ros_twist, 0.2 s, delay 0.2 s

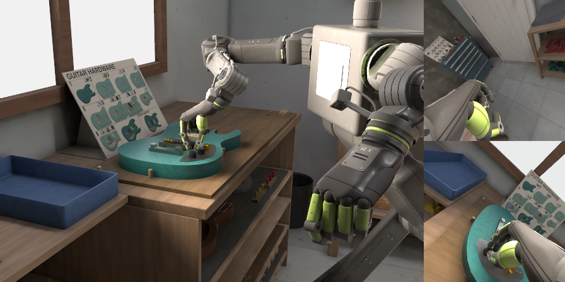R 422 -158 95, 3 -1 -100, 81 -59 3, 3, tips 16 37 124, 24 56 125, 6 54 125, -10 40 66, -22 40 59. L 363 578 185, 0 0 -100, -92 -39 0, 11, tips 17 -28 106, 17 -65 108, 7 -44 74, -10 -40 66, -21 -39 59. Base. Camera 652 1092 496, -21 -93 -29, -98 22 1

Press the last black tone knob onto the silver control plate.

right_twist: {linear: {x: 0.002, y: -0.004, z: -0.022}, angular: {x: 0.05, y: 0.04, z: 0.00}}
right_gripper: {position: 0.001}
right_thumb: {thumb_x: 0.002, thumb_y: -0.003, thumb_z: 0.000}
right_index: {index_x: 0.001, index_y: 0.005, index_z: 0.001}
right_middle: {middle_x: 0.000, middle_y: 0.000, middle_z: 0.000}
right_ring: {ring_x: 0.000, ring_y: 0.000, ring_z: 0.000}
right_little: {little_x: 0.000, little_y: 0.000, little_z: 0.000}
left_twist: {linear: {x: 0.000, y: 0.000, z: 0.000}, angular: {x: 0.00, y: 0.00, z: 0.00}}
left_gripper: {position: 0.011}
left_thumb: {thumb_x: 0.000, thumb_y: 0.000, thumb_z: 0.000}
left_index: {index_x: 0.000, index_y: 0.000, index_z: 0.000}
left_middle: {middle_x: 0.000, middle_y: 0.000, middle_z: 0.000}
left_ring: {ring_x: 0.000, ring_y: 0.000, ring_z: 0.000}
left_little: {little_x: 0.000, little_y: 0.000, little_z: 0.000}
cmd_vel: {linear: {x: 0.000, y: 0.000}, angular: {z: 0.00}}
